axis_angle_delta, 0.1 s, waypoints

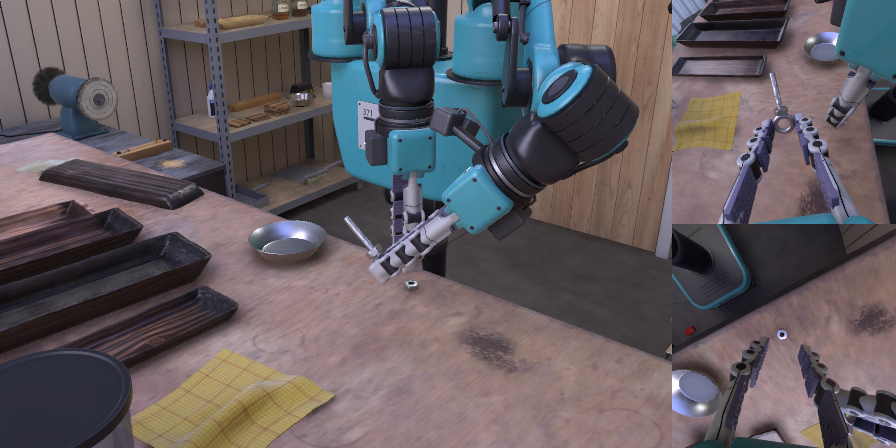R 508 354 62, 0 1 -100, 63 78 1, 44. L 597 407 99, 19 -68 -71, -97 -26 0, 30. Camera 1123 827 443, -66 -63 -41, -68 73 -3

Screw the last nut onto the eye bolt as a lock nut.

right position: -0.2 0.2 -0.4; rotation: -0.62 -0.05 0.78 1.5
left position: 0.0 -0.1 0.0; gripper: 2.0
